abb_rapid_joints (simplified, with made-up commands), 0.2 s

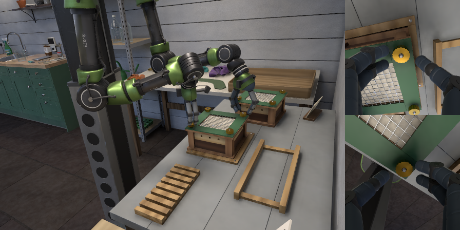R joints -20 -13 119 42 -107 94, 320 -61 140, 0 0 -100, 47 -88 0, 37, tips 0 -28 145, 12 26 147, -12 27 147. L joints -19 3 102 8 -66 168, 518 51 138, 0 0 -100, 86 -51 0, 38, tips 0 28 145, 12 -27 147, -12 -27 147. Torso joints 788. Base. Camera 564 -938 565, -31 86 -40, 95 30 -10
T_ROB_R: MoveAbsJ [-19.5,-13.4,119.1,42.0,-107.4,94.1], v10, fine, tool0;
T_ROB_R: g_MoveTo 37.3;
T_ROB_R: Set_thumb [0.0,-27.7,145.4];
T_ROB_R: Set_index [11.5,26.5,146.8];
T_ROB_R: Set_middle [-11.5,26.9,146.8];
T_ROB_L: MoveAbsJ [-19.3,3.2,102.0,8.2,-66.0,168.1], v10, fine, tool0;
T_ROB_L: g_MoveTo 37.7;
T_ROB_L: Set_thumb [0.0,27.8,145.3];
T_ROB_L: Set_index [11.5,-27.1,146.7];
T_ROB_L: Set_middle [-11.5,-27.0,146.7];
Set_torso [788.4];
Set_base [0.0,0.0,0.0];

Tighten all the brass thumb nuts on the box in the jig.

T_ROB_R: MoveAbsJ [-19.8,-13.1,117.5,41.5,-108.6,90.0], v40, fine, tool0;
T_ROB_R: g_MoveTo 20.6;
T_ROB_R: Set_thumb [0.0,-20.1,145.4];
T_ROB_R: Set_index [11.5,19.9,146.8];
T_ROB_R: Set_middle [-11.5,20.3,146.8];
T_ROB_L: MoveAbsJ [-19.6,2.8,100.0,7.8,-63.5,167.9], v60, fine, tool0;
T_ROB_L: g_MoveTo 21.6;
T_ROB_L: Set_thumb [0.0,20.7,145.2];
T_ROB_L: Set_index [11.5,-20.5,146.7];
T_ROB_L: Set_middle [-11.5,-20.4,146.7];
Set_base [0.1,0.0,0.0];
